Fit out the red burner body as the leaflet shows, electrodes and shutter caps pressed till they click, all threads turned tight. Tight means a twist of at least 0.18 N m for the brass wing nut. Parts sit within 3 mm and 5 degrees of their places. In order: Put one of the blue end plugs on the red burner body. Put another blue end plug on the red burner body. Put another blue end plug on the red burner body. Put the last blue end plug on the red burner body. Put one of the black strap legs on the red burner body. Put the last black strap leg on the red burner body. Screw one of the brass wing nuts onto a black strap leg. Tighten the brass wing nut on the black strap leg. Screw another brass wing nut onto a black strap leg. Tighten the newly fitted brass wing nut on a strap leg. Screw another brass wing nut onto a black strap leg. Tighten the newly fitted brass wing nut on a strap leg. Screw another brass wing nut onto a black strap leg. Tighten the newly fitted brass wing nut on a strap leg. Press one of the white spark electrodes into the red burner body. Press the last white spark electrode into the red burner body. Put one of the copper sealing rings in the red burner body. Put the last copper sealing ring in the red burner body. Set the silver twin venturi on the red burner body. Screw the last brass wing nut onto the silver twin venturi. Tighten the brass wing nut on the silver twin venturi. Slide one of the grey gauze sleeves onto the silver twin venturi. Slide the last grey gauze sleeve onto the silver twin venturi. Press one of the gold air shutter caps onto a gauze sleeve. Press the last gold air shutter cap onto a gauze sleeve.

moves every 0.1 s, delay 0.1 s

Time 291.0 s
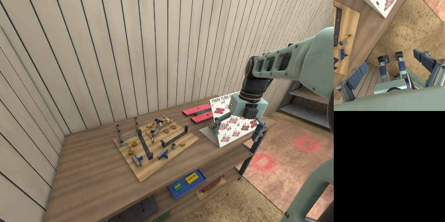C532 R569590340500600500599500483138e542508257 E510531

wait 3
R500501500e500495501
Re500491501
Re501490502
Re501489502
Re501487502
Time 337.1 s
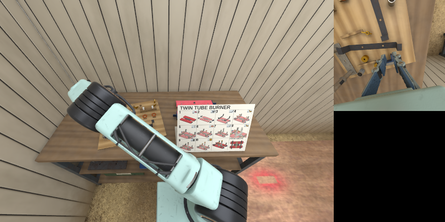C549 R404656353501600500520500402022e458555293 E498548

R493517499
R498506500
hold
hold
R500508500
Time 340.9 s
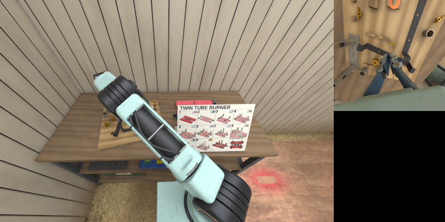C549 R422656377500600500570500429005e469556309 E498548

R542495532500466500500
R543498530500465500500
R545499530500464500500
R545500530500464500500
R545499530500464500500
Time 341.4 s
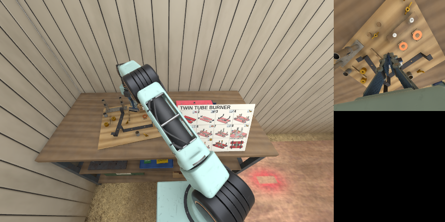C549 R448653396500600500600500493005e486554323 E498548

R545500529500464500500
R546500529500463500500
R546500529500464500500
R545500529500464500500
R545504526500463500500
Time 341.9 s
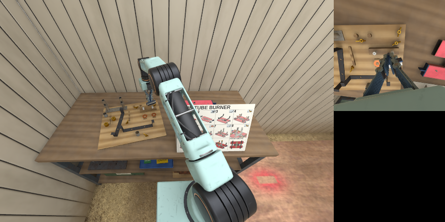C549 R473653412500600500582500558005e502559334 E498548

R545509522500464500500
R545515516501464500500
R544520511501465500500
R542523506500467499500
R537523503500471499500
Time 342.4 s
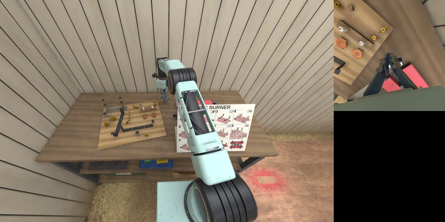C549 R495660421500600500533500594005e514565339 E498548

R525517501500479500500
R515510501500487500500
R506504500
R502501500
hold
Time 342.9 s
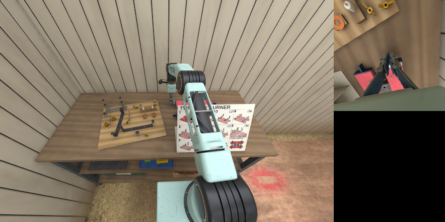C549 R507668422500600500499500600005e522567341 E498548

R500499500500499500500
hold
hold
R501504499
R502510499
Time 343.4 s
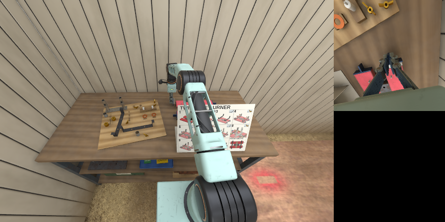C549 R507668422500600500498500600005e522567341 E498548

R503515500499500500500
R504516500
R505512500
R507505500
R510500500
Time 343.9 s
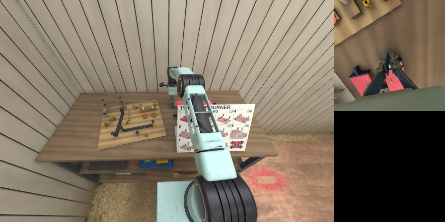C549 R510675422500600499498501600005e523572342 E498548

R511499500
R510499500
R506499500
R503499500
hold
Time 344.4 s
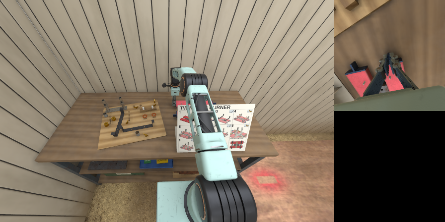C549 R514675422500600499498501600005e525571342 E498548

hold
R502500500500500500510
R501500500
hold
hold
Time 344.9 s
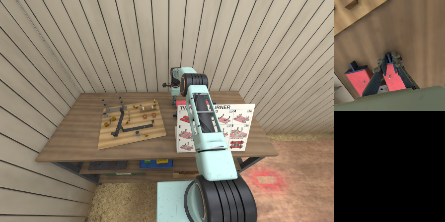C549 R514675422500600500499500600016e525571342 E498548

hold
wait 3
R500496500
R500490500
R500482499
R497476498500501500500
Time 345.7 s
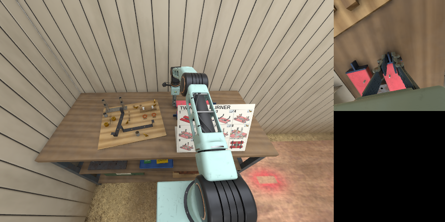C549 R514673422500600499498501600016e525568342 E498548

R489475495500505500500
R478479489499509499521
R467484484500515499500
R458488480500519500500
R454489477500521500500e470479486
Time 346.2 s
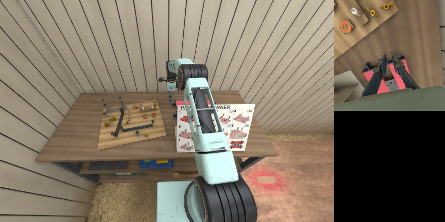C549 R505662418500600500512500599023e520558338 E498548

R453490477500521500500
R452491476500521500500
R453491477499522500500
R454493477499521500500
R452495476500521500500
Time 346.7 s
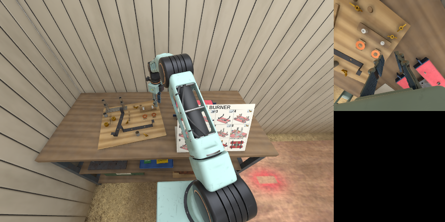C549 R476656404500600500555500584037e501548328 E498548

R453497477500521500500
R453500477500522500500
R454503477500522500500
R453505477500521500500
R453506477500521501500
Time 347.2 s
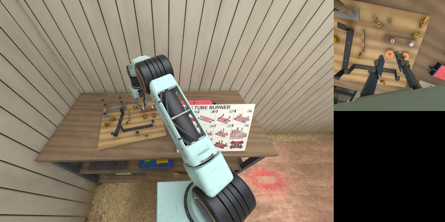C549 R450656391500600500584500555037e486548320 E498548

R452508477500522501500
R453508477500521500500
R453508477500521500500
R456508478500520500500
R462507482501517501500
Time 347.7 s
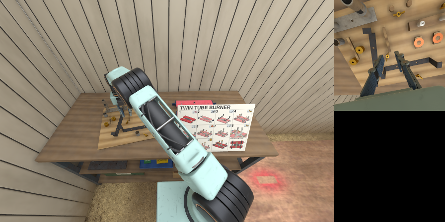C549 R424660378500600500599500517037e472557313 E498548

R473505488501512501500
R483503492500508501500
R493501496
R498500499
R500499500500500500500
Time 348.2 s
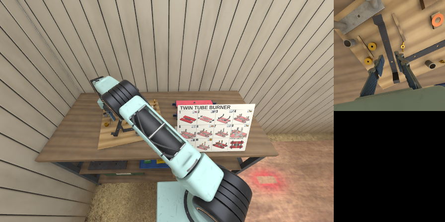C549 R414662373500600500600500500037e468560310 E498548

hold
hold
R500507500
R500515500
R499522501
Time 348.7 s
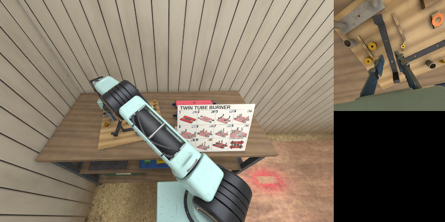C549 R413663373500600500600500500037e467561311 E498548

R499525501499500500500
R500522500
R500514500
R500506500
hold
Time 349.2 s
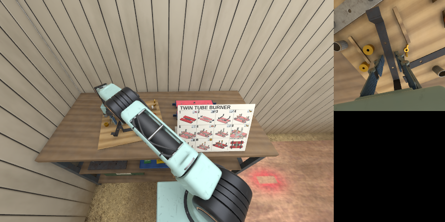C549 R413674373500600499600500500037e466569313 E498548

hold
hold
R500502500500500500490
R500502500500500500490
R500502500500500500490
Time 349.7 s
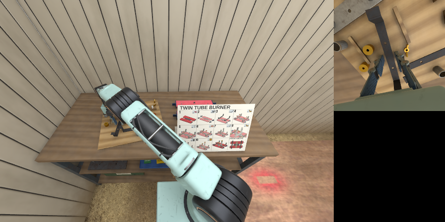C549 R413674373500600500600500500034e466569313 E498548

R500501500500500500490
R500501500500500500490
R500501500500500500490
R500501500500500500490
R500501500500500500490
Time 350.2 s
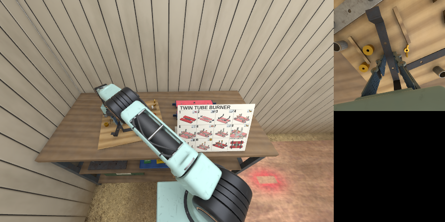C549 R413674373500600500600500500025e466568312 E498548

hold
hold
R500495500
R500486500
R500472500
R501462500
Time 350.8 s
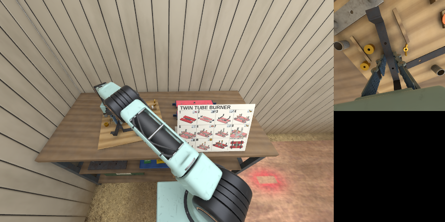C549 R414668373500600500600500500024e467564311 E498548

R505457502
R514461504e507474495
R529476509
R542490512
R550497515
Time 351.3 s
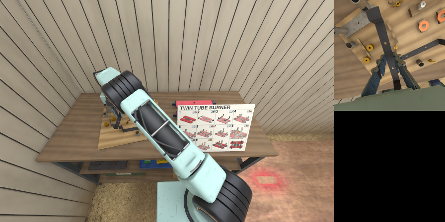C549 R423653376500600500600500500024e471553310 E498548

R551498515
R552499515
R551500515
R551500516
R552499515
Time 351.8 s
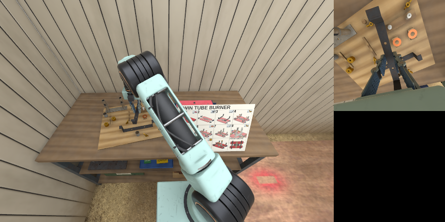C549 R453653385499600500600501500024e486541315 E498548

R551499515500499499500
R552499515
R552500515
R550499515
R550499515
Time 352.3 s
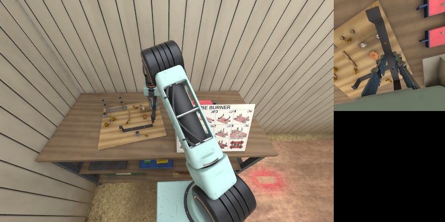C549 R479653392500600500600500501024e497537319 E498548

R550500515
R551501515e521503511
R552503515e521506512
R550506515e523508513
R550508515e524510514
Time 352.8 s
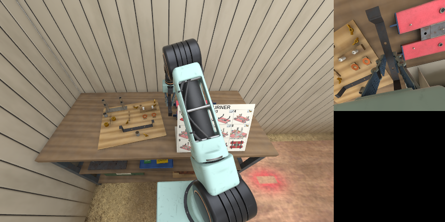C549 R510654402500600499600500501024e512539326 E498548

R546509514e522511513
R539510511e519511511
R528507508e514508508
R517504505e508506506
R507501503
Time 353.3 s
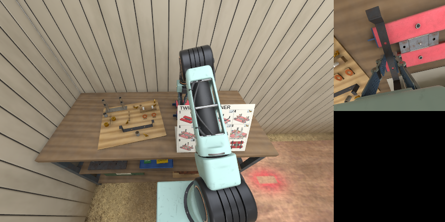C549 R528659407500600500600500501024e521544331 E498548

hold
hold
hold
R500503500
R501507500
R501513500
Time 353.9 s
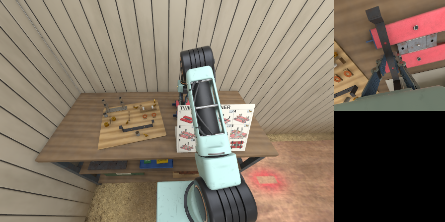C549 R529660408500600500600500501024e522545332 E498548

R500516501500500501500
R499514501
R500510500
R500508500
R500508500
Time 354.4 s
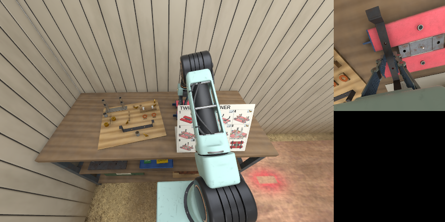C549 R529667408500600500600500501024e522550335 E498548

R500507500
R500505500
R500503500
hold
hold
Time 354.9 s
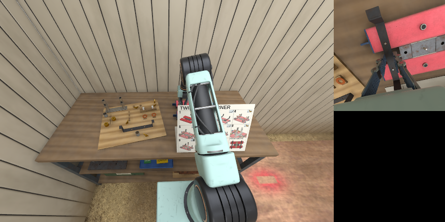C549 R529670408500600500600500501024e522551335 E498548

R500500500500500500511
R500499500
hold
hold
hold
hold
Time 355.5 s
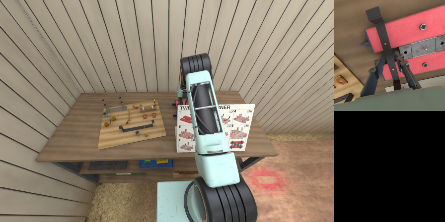C549 R529670408500600500600500501036e522551335 E498548

hold
R500493500
R499485499500499500500
R492480495500494500500
R481479490500488500496
R468482483500480500500
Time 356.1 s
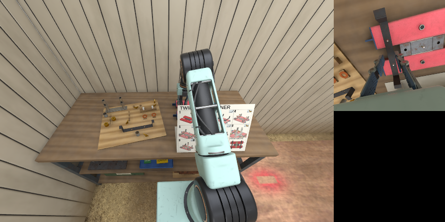C549 R525662406499600500599501510035e521544332 E498548

R457486476499473499500
R452489474499470499500
R452491474500470500500
R452493474500469500500
R452494474499469500500
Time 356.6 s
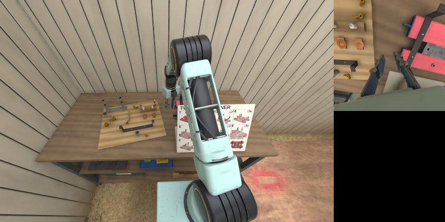C549 R503657393500600501582499557032e514535324 E498548

R452497474499470500500
R451500473499469500500
R452503474500469500500
R451506474500469500500
R452509474499470500500e481503494
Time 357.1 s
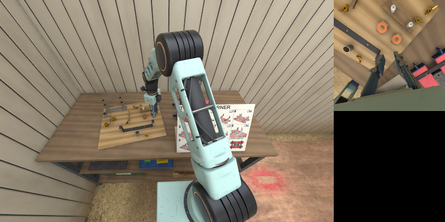C549 R476656379501600501536499593032e506530318 E498548

R452510474499470500500
R456510476500472500500
R460509478500475501500
R471507484500482501500
R482504491500489500500
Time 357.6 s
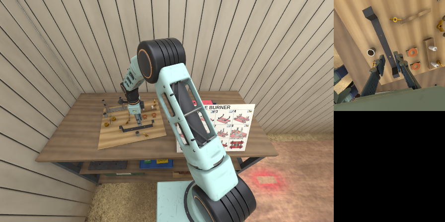C549 R452661366501600500484500599032e496533315 E498548

R492501495500495500500
R498500499
R500500501500500501500
hold
hold
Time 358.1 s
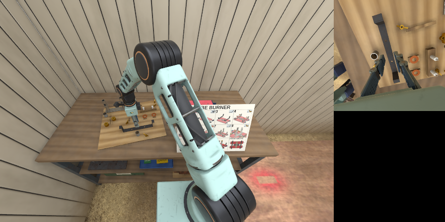C549 R449662364500600501477499597032e494534315 E498548

R500506499
R500514499
R500522500499500500500
R500526500
R500521500
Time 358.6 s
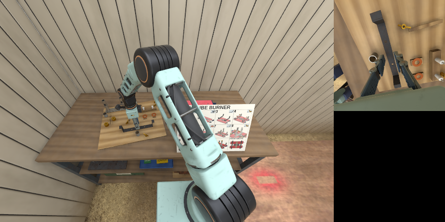C549 R449671364500600500477500597032e492540318 E498548

R500513500
R500506500
hold
hold
R500502500500500500490
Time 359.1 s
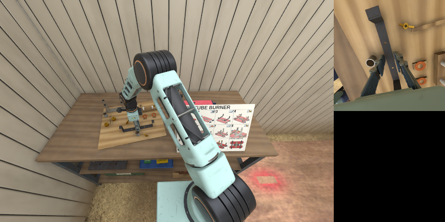C549 R449674364500600500477500597032e491541319 E498548

R500502500500500500490
R500502500500500500490
R500501500500500500475
hold
hold
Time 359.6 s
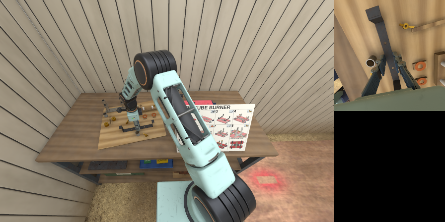C549 R449674364500600500477500597025e492542319 E498548

hold
hold
R500495500
R502487500500501500500
R509479504500503500500
R518475509500507500500
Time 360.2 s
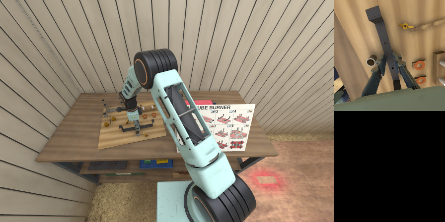C549 R449672364500600500478500598024e493540318 E498548

R530478516500512500500
R541482521500515500500
R545484523499517500500
R546483524499517500500
R546484524500517499500
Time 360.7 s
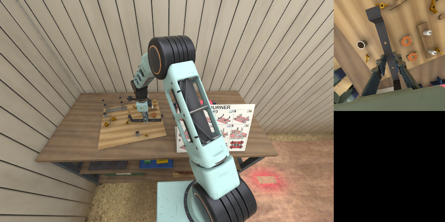C549 R469660374499600500505500600024e506531318 E498548

R546484524500518499500
R545484523500518500500
R545484523500517500500e515496501
R546484523500517500500e514498502
R545485523500517499500e516500504
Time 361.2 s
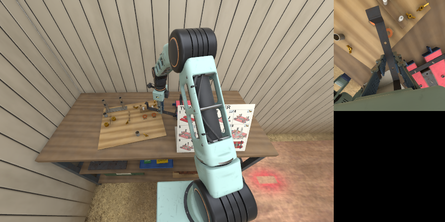C549 R494651387499600500537501593024e516529320 E498548

R546488521500517499500
R547492519501518500500
R548496516501518500500
R549499514500519500500
R550503513500519499500
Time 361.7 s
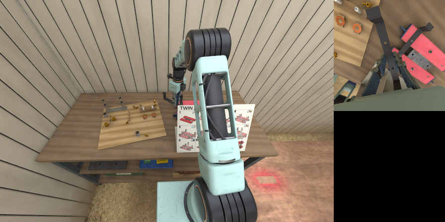C549 R518647397500600500564500577024e524531322 E498548

R551506511500519499500
R551508509500519500500
R552510508501520500500
R552511507501519500500
R552511507501519499500
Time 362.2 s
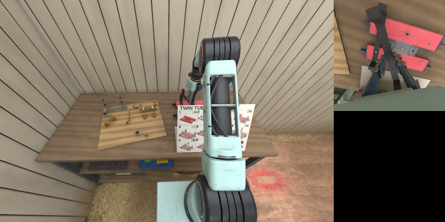C549 R546651403500600500588501548024e535537328 E498548

R551511507500519499500
R551511507500519500500
R548510507501518500500
R541508506501516500500
R529505505500512499500
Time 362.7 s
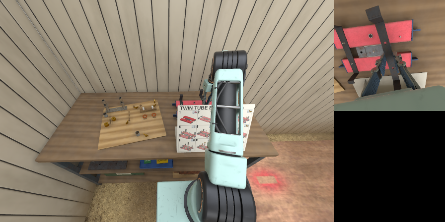C549 R576657407499600500599501511024e549550334 E498548

R518504503500507499500
R508502501
hold
hold
hold
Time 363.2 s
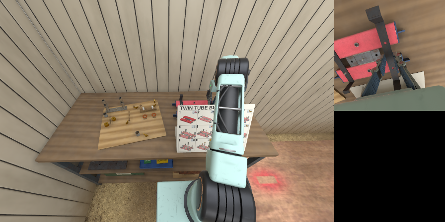C549 R583659408500600500600500501024e552553334 E498548

R500502500
R500507500
R500513500
R500516501500500501500
R500515501
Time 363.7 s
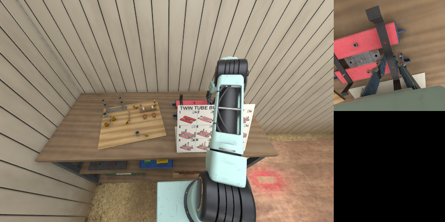C549 R583663408500600500600500501024e552556336 E498548

R500511501
R499509500
R499508499
R500507500
R500506500
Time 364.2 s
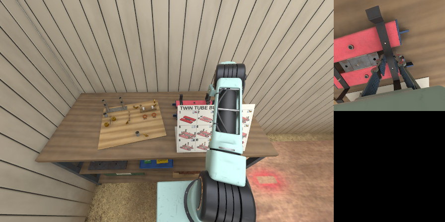C549 R583669408499600500600501501024e553559337 E498548

hold
hold
hold
R500500500500500500510
R500499500500500500508
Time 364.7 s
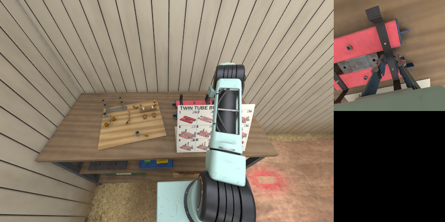C549 R583670409499600500600501501028e553560337 E498548

hold
hold
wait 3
R500493500
R498486500500499500500
R491478500500494500500
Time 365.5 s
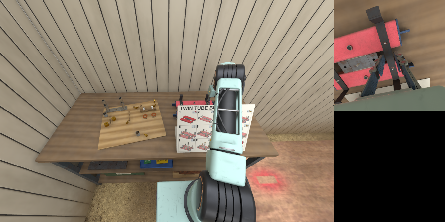C549 R583668408499600500600501502033e553558336 E498548

R481475501500488500514
R466477501500479500500e480479495
R455482499500471500500
R449486496499467499500
R450489491499467499500
